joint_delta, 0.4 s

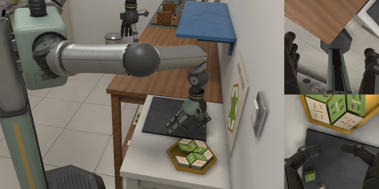R joints 114 54 -126 90 -74 13 -44, 550 -414 59, 1 -2 -100, -98 22 -1, 32, tips 0 -26 129, 23 100 131, 0 24 131, -23 98 133. L joints 141 23 -117 108 -72 42 -100, 473 107 272, 0 0 -100, 0 -100 0, 126, tips 0 76 145, 23 -74 147, 0 -74 147, -23 -74 147. Torso joints 687. Base. Camera 34 -1141 741, 32 79 -52, 93 -37 2

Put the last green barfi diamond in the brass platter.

R450352517379525549579501t500499500i500503497m500500500r500504496 L500500500500500501500500 B500500500
